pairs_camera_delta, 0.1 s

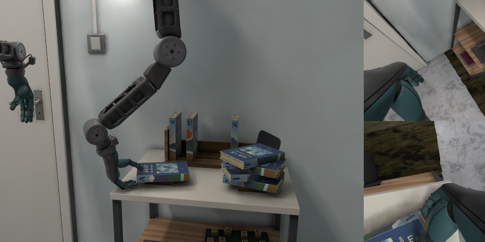R -159 193 1222, 76 30 57, -35 94 -3, 41, tips 15 18 124, 21 75 125, 4 73 125, -12 76 122. L -584 -27 1269, -1 94 -35, -9 -35 -93, 96, tips 15 12 123, 21 -106 124, 4 -106 125, -13 -107 122. Base. Camera 507, 0 -97 -23

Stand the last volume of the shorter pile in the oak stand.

R: position x=+22 y=-3 z=+15 rotation rx=+0.0 ry=+0.0 rz=+0.0 grip=-10 thumb thumb_x=+0 thumb_y=+6 thumb_z=+0 index index_x=+0 index_y=-5 index_z=+0 middle middle_x=+0 middle_y=-5 middle_z=+0 ring ring_x=+0 ring_y=-6 ring_z=+0 | L: position x=+0 y=+0 z=+0 thumb thumb_x=+0 thumb_y=+0 thumb_z=+0 ring ring_x=+0 ring_y=+0 ring_z=+0 | base forward=+0 left=+0 turn_left=+0.0
